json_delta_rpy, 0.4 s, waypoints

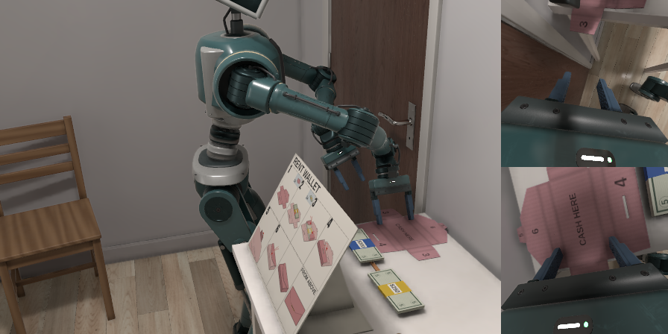R 462 -222 16, 9 -48 -87, -98 -18 0, 87. L 371 -49 57, 43 -31 -85, -90 -26 -36, 50. Base. Camera 66 -1637 828, -1 92 -40, 100 -1 -6

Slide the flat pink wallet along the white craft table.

{"right": {"position": {"x": -4.4, "y": 11.2, "z": 16.1}, "rotation": {"roll": 1.6, "pitch": 0.2, "yaw": 0.5}}, "left": {"position": {"x": 0.9, "y": -0.5, "z": -0.3}, "rotation": {"roll": -0.3, "pitch": 0.5, "yaw": -0.2}}, "base": {"forward": -0.3, "left": 0.0, "turn_left": 0.0}}
